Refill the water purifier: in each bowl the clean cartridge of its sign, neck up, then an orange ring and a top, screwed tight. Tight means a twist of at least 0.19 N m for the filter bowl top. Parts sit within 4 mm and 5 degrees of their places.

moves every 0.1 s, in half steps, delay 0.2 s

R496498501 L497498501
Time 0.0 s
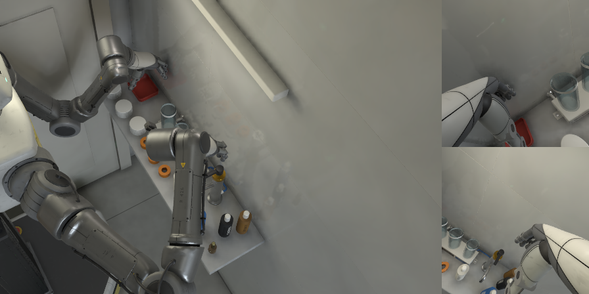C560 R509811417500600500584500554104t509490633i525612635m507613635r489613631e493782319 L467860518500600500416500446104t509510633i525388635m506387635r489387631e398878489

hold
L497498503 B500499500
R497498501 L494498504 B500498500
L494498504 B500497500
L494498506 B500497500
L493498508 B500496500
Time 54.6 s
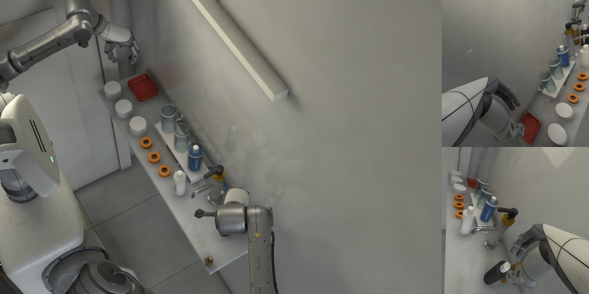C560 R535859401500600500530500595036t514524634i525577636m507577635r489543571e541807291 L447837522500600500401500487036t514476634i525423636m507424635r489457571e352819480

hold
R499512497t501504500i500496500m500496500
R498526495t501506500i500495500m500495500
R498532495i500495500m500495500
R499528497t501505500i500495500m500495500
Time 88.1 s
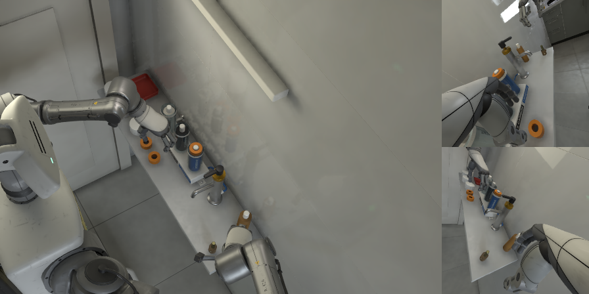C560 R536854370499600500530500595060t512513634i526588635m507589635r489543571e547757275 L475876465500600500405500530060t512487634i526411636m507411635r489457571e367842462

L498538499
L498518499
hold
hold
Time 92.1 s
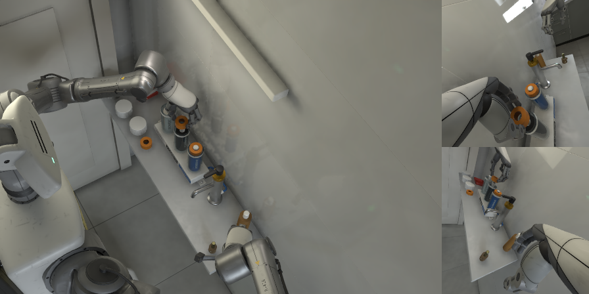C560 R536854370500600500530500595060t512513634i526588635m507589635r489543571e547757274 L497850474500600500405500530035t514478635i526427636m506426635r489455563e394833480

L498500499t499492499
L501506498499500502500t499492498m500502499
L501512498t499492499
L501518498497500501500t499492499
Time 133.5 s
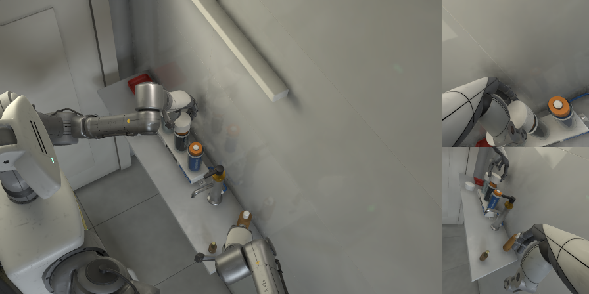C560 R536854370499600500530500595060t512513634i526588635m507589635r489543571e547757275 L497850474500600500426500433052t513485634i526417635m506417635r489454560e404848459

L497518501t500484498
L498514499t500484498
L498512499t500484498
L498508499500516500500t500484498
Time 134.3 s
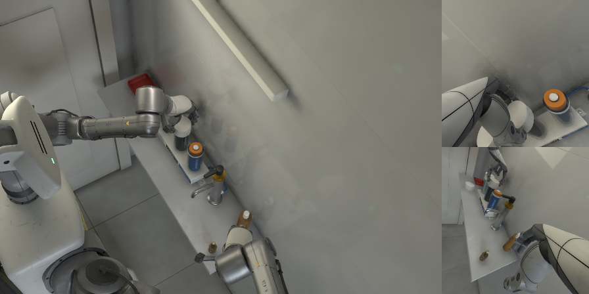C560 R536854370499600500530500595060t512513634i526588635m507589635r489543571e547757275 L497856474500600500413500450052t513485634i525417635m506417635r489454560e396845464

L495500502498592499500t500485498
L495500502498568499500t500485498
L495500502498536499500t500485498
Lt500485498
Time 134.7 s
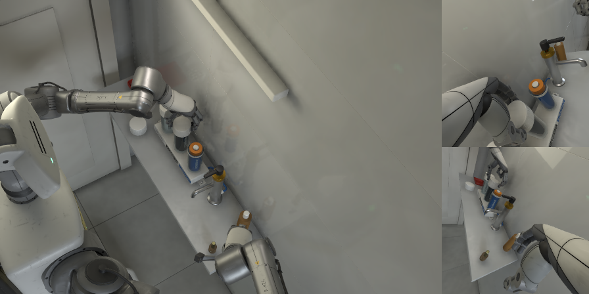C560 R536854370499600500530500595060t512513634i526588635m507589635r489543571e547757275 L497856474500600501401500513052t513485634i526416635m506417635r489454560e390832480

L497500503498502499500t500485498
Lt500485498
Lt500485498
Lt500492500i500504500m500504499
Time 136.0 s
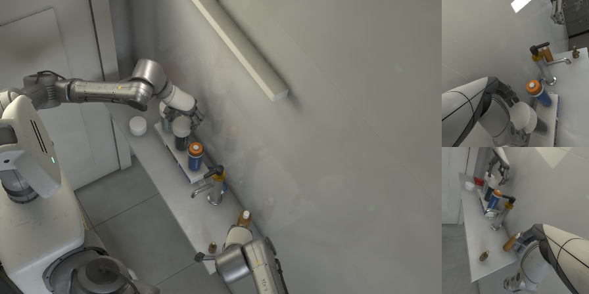C560 R536854370499600500530500595060t512513634i526588635m507589635r489543571e547757275 L497851474500600508401499514065t512490634i525409636m507410635r489454562e390831481

L484480497522476499500r500501506
L475494498522476499500
L475510500520478498500r500501503
L481522500515482499500
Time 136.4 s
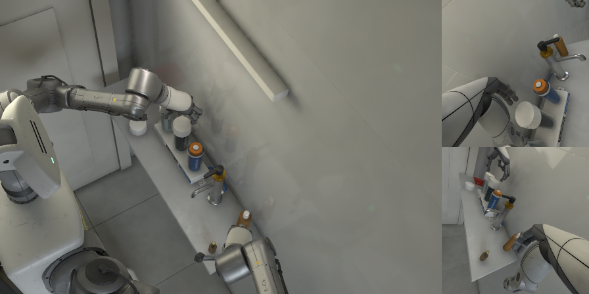C560 R536854370499600500530500595060t512513634i526588635m507589635r489543571e547757275 L494847474498597523400499496068t512491634i525407636m507407635r489456570e392834479

L489522494511488500500
L497514484
L496506475
L488506468499500502500
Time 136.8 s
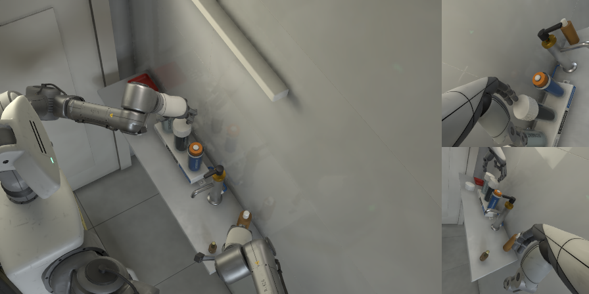C560 R536854370499600500530500595060t512513634i526588635m507589635r489543571e547757275 L491850473497595531401501486068t512491634i524407636m507407635r489457571e391837475

L476506471i502500500
L466504477499498502500i503501500
L461504491
L459504503i502504500
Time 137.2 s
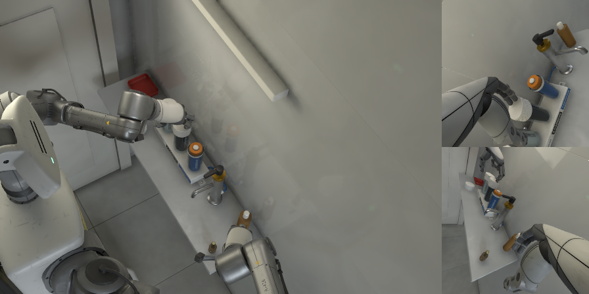C560 R536854370499600500530500595060t512513634i526588635m507589635r489543571e547757275 L488850468497595531401502485069t512491634i525405635m507407635r489457571e389840472

L464504517499500504500i501505500
L470506530i500506500
L482506538499498504500
L492506540i499505500
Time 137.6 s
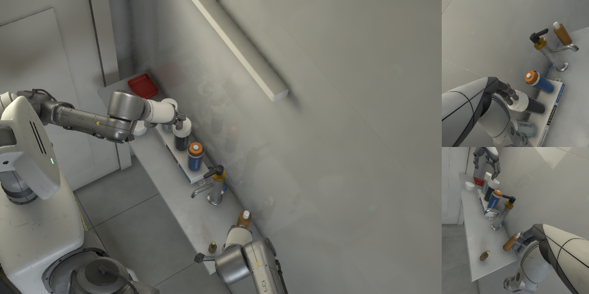C560 R536854370499600500530500595060t512513634i526588635m507589635r489543571e547757275 L481850470497595531401502485068t512491634i527406635m507407635r489457571e381838472

L505506540501496503500
L518506534i499501501
L529506525
L535506514i500498501
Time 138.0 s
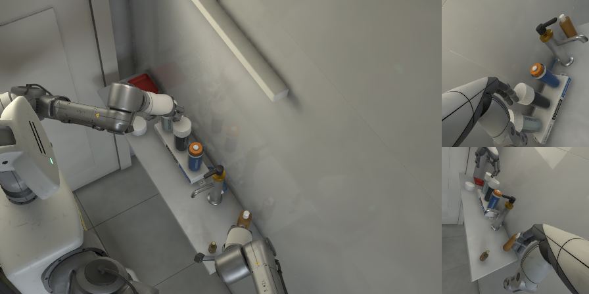C560 R536854370499600500530500595060t512513634i526588635m507589635r489543571e547757275 L482850477496595531402502483066t512491634i526412635m507407635r489457571e381836475

L536506500499498502500i500495500
L535506485i501493500
L528506474499498502500i502491500
L519504464i502492500
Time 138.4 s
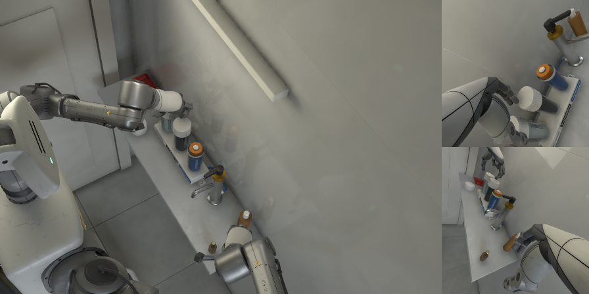C560 R536854370500600500530500595060t512513634i526588635m507589635r489543571e547757275 L490850478496595531402502481065t512491634i524412635m507407635r489457571e389837475

L506504460499498502500i502493500
L493504459i503494500
L481504464
L470504470499500502500
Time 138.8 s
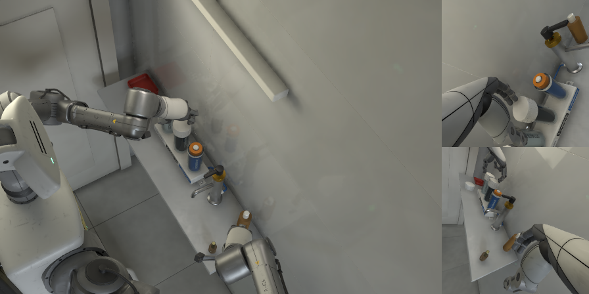C560 R536854370499600500530500595060t512513634i526588635m507589635r489543571e547757275 L492850471495595531402502480069t512491634i525405635m507407635r489457571e393840472

L464502483499498502500i500502501
L460502494i500506501
L459502509499498502500i499509501
L462504523i498511501
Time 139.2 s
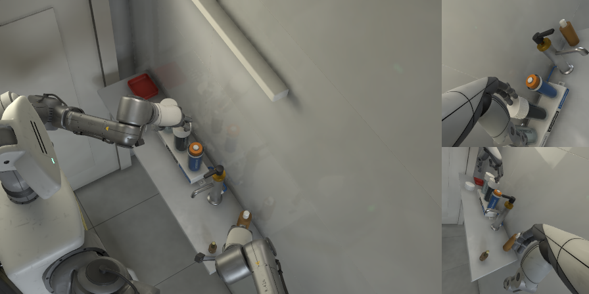C560 R536854370499600500530500595060t512513634i526588635m507589635r489543571e547757275 L486851467495595531402502479072t512491634i528398635m507407635r489457571e389841469

L471506534i497512501
L484506541499498504500i498509500
L496506543499496504500i498507500
L510506539
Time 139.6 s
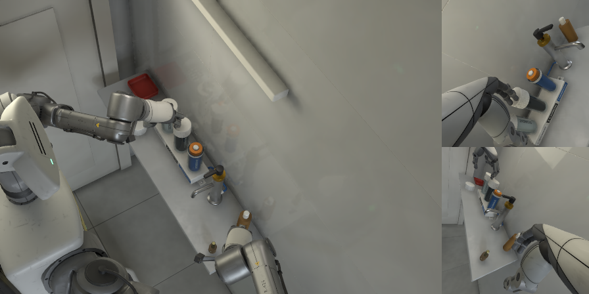C560 R536854370499600500530500595060t512513634i526588635m507589635r489543571e547757275 L481850472495595531402502478068t512491634i526408636m507407635r489457571e382839471

L520506533501496503500
L528506523i500501500
L532506511i500498500
L537506498499498502500i501495500e545500505
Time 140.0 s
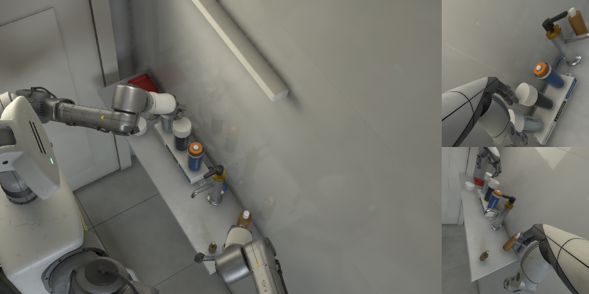C560 R536854370499600500530500595060t512513634i526588635m507589635r489543571e547757275 L484851478494595530403502476064t512491634i524415635m507407635r489457571e385838473

L535504485499498502500i502492500
L529504472i503491500
L517504464499500502500i503491500
L504504457499498502500
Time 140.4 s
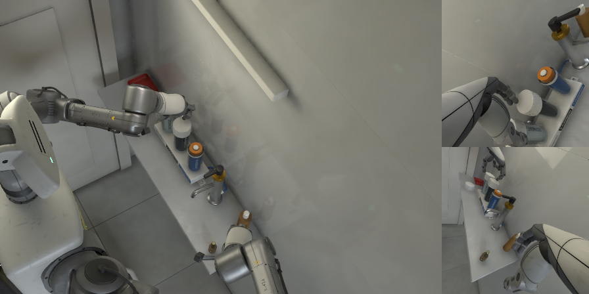C560 R536854370499600500530500595060t512513634i526588635m507589635r489543571e547757275 L491851476493595530403501474065t512491634i524412635m507407635r489457571e393839473

L492504461i503493501
L480504466
L471504473499500502500
L463502485499498502500i501502500
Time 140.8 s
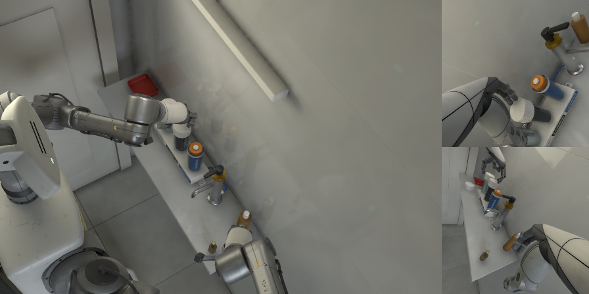C560 R536854370499600500530500595060t512513634i526588635m507589635r489543571e547757275 L491851468493595530404501473070t512491634i526402636m507407635r489457571e395842469

L458502498i500506500
L458502511499498502500i499509500
L464504525i498511501
L473506535i498510500
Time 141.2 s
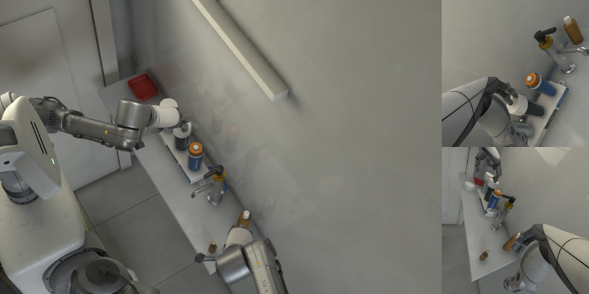C560 R536854370499600500530500595060t512513634i526588635m507589635r489543571e547757275 L484851466493595530404502473071t512491634i528401635m507407635r489457571e388842468

L485506542499496504500i498509500
L498506542
L510506537
L522506529501498503500i499502501
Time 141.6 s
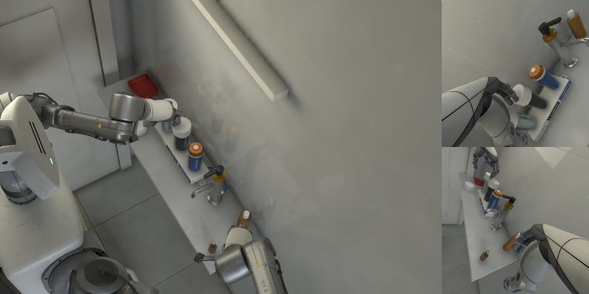C560 R536854370499600500530500595060t512513634i526588635m507589635r489543571e547757275 L481851473492595529404501471067t512491634i526410635m507407635r489457571e384840470

L528506518i500500501
L523506506i500497501
L515506499499498502500i501493501
Li502490501
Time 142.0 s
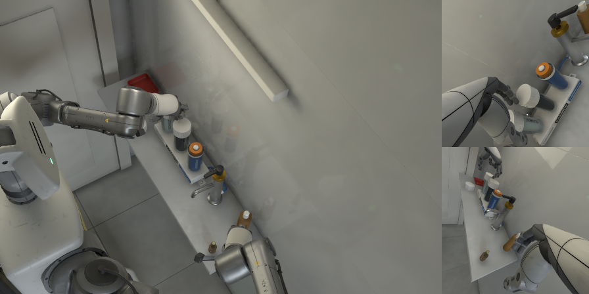C560 R536854370499600500530500595060t512513634i526588635m507589635r489543571e547757275 L485851477492595530405501470063t512491634i524417635m507407635r489457571e388840472

L503504499i503489501
Li503490500
Li504491500
hold
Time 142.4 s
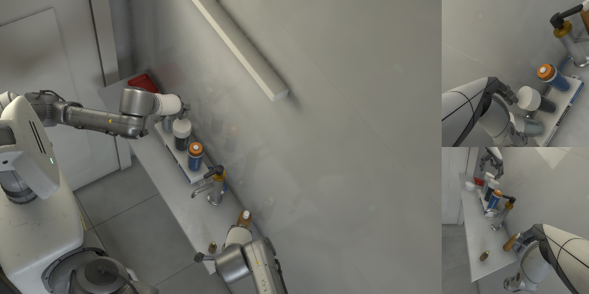C560 R536854370499600500530500595060t512513634i526588635m507589635r489543571e547757275 L486851477492595530405501469067t512491634i524409636m507407635r489457571e389840471

hold
L509506499i503497499
L518506496
L525506488499500502500
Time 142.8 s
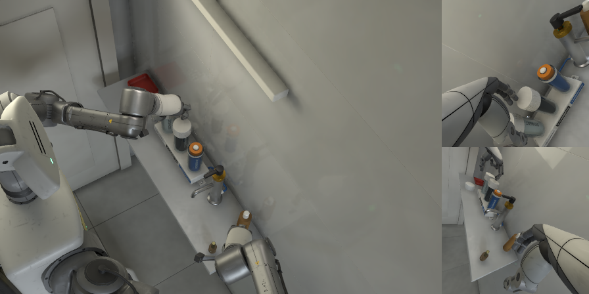C560 R535854370499600500530500595060t512513634i526588635m507589635r489543571e547757275 L487851477492595530405502469069t512491634i526406636m507407635r489457571e390840471

L526504480499498502500i502497500
L519504471i501497500
L508504465
L494504462499500502500e512506489
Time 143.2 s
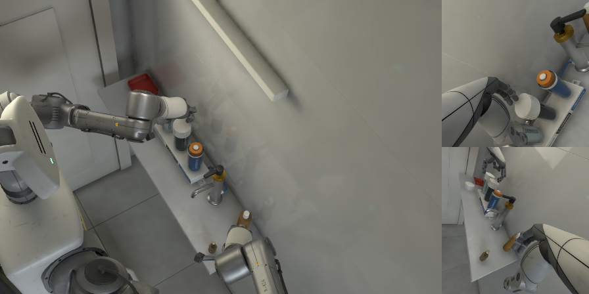C560 R536854370499600500530500595060t512513634i526588635m507589635r489543571e547757275 L492851473491595530405502468068t512491634i526407635m507407635r489457571e396842469

L483504464
L471502473499498502500i501500501
L464502483i500503501
L459502496499498502500i499506501
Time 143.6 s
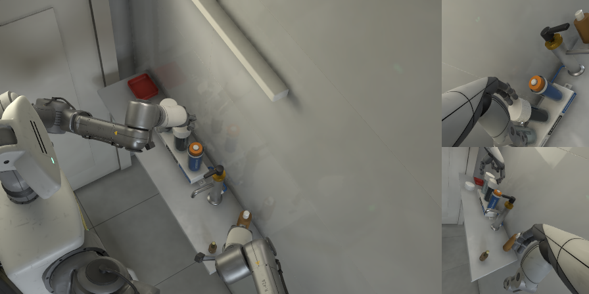C560 R536854370499600500530500595060t512513634i526588635m507589635r489543571e547757275 L490852466491595530406501467071t512491634i527401635m507407635r489457571e396843467

L459502509i498509501
L462504523i497510501
L471506534i497510500
L482506540499496504500i499508500
